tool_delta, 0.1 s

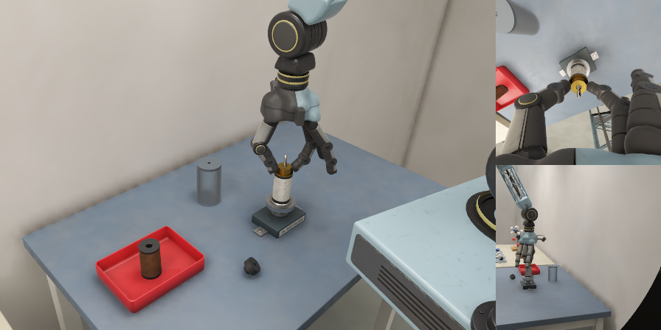R 103 493 802, 1 100 0, 97 -1 23, 27, tips 0 -26 176, 30 101 174, 0 25 178, -30 96 176. Camera 1453, 3 53 85, 100 -5 0

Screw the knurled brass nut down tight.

R500500490501500494508t500495500i500506496m500505500r500508495
